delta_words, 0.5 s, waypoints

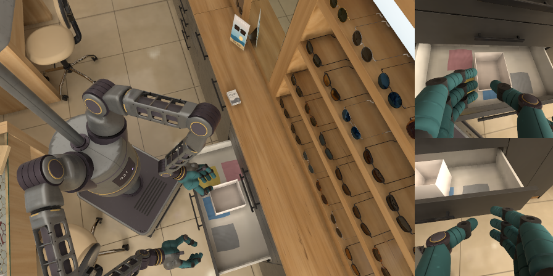R -82 1778 5, 73 67 13, 15 2 -99, 33, tips 0 -32 232, 37 30 235, 0 30 235, -37 30 235. L 4 1640 377, 62 78 -4, 16 -18 -97, 33, tips 0 32 232, 37 -30 235, 0 -29 235, -37 -30 234. Camera 1883, 0 93 38, 100 0 0

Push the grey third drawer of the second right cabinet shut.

R right 5 down 38 away 3 tipnear 1 cw 2 close 1t500500500i500500500m500500500r500499500 L down 1 away 1 tipaway 0 open 1t500500500i500499500m500500500r500499500
